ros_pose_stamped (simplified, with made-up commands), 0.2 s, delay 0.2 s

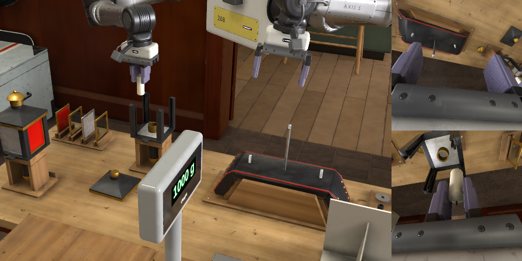R 461 1 1104, 1 0 -100, 49 -87 0, 20. L 385 454 1243, 15 -1 -99, 63 -77 10, 94. Base. Camera 1217 1155 1681, -56 -67 -48, -77 63 2
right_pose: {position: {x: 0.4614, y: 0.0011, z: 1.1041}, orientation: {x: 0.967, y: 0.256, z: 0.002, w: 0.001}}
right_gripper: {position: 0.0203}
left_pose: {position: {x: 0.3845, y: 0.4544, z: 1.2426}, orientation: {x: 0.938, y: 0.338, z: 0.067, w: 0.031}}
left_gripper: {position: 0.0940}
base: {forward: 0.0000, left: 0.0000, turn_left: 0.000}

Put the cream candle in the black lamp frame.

right_pose: {position: {x: 0.4413, y: 0.0323, z: 1.0363}, orientation: {x: 0.967, y: 0.256, z: 0.002, w: -0.001}}
right_gripper: {position: 0.0124}
left_pose: {position: {x: 0.3843, y: 0.4545, z: 1.2426}, orientation: {x: 0.938, y: 0.338, z: 0.067, w: 0.031}}
base: {forward: -0.0001, left: 0.0000, turn_left: 0.000}
